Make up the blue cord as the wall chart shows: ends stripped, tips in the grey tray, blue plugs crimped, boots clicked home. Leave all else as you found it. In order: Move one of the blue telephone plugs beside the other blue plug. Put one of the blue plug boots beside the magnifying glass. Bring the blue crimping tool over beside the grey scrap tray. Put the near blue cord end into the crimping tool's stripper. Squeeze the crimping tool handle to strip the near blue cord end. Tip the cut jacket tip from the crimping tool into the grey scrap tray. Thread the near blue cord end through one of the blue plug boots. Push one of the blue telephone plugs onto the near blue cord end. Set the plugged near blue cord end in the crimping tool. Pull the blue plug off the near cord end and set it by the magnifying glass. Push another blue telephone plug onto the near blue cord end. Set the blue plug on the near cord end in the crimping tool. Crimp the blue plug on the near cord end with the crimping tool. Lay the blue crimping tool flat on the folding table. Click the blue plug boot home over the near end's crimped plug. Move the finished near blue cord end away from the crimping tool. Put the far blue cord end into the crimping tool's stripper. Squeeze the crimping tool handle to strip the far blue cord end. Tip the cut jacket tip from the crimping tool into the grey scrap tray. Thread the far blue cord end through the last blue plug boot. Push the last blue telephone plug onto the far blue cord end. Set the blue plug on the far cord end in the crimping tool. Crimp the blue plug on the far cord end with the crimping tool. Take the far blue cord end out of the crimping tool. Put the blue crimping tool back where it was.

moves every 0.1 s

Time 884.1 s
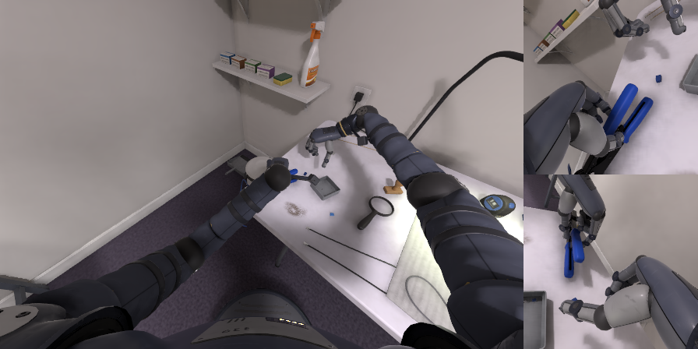C550 R551621384483598502402483512011t569507613i518533606m504535601r492534599l479540604e593577306 L519630362503598521487521403015t515474624i515433625m507457574r490460566l479461560e451619287 E502550

Rt508501496m501493490r500493490l504494495
Rt508501495i501499496m501494489r500493490l503495495
Rt508501495i500499496m501495490r500494490l503497496
Rt507502495i500499496m501498492r500495490l502498497
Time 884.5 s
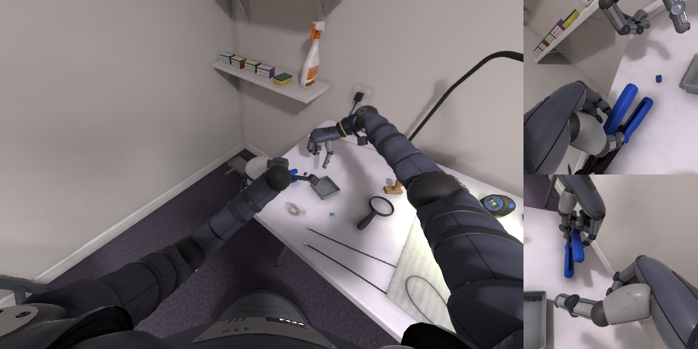C550 R551621384483598502402483512005t580508607i519531599m505527587r492526586l482532597e593577306 L519630362503598521487521403015t515474624i515433625m507457574r490460566l479461560e451619287 E502550

Rt506502495i500499495m500500494r500497492l502498497
Rt505502497i500499496m500501496r500499493l502499497
Rt504501498i500499496m500501496r500500495l503499497
Rt503501497i500499496m500501496r500501495l503499497
